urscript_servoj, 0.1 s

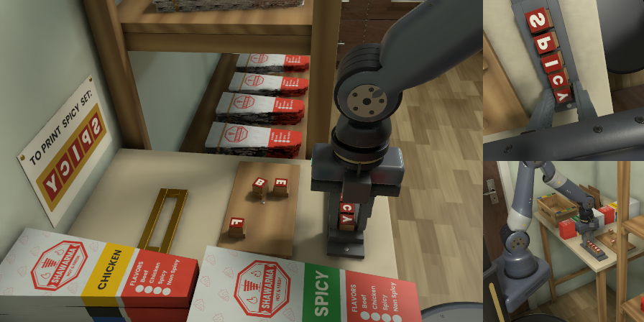R joints 30 27 108 0 45 85, 367 -177 34, 0 0 -100, -91 41 0, 29. Torso joints 423. Base. Camera 596 189 500, -16 -75 -64, -96 26 -6
servoj([0.5218, 0.4713, 1.8863, -0.0039, 0.7846, 1.4762])
rq_move(188)
set_torso([0.423])
set_base([0.000, 0.000, 0.0000])

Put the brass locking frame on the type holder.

servoj([0.5241, 0.4613, 1.8813, -0.0036, 0.7999, 1.4736])
rq_move(176)
set_base([0.000, 0.000, 0.0004])
